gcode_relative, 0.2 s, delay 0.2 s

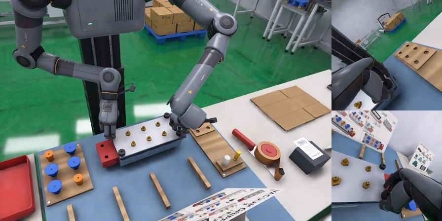R 310 -78 100, 1 1 -100, 87 -49 1, 35, tips 17 21 124, 26 72 124, 6 72 124, -13 40 67. L 424 178 102, 1 1 -100, 99 -16 1, 35, tips 17 -21 124, 26 -73 124, 6 -73 125, -13 -41 66. Base. Camera 937 -230 821, -62 39 -68, 46 88 9

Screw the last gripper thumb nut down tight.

T1 G91 G1 X-0.5 Y-0.1 Z0.2 A0.0 B-0.3 C25.1 S35.1
T2 G91 G1 X-0.7 Y0.1 Z0.1 A0.1 B0.1 C24.8 S34.8
